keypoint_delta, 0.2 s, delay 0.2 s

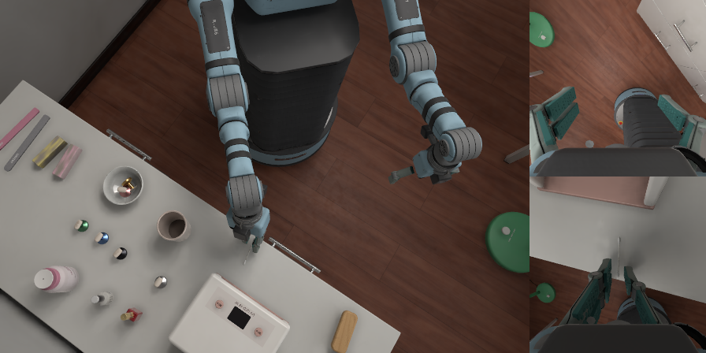R -28 975 99, 3 95 -30, -92 14 35, 20. L 386 970 260, 0 100 0, -98 0 -20, 120. Camera 1007, 0 97 26, 100 0 0

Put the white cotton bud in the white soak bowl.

R498499499508501506510503510 L500500500
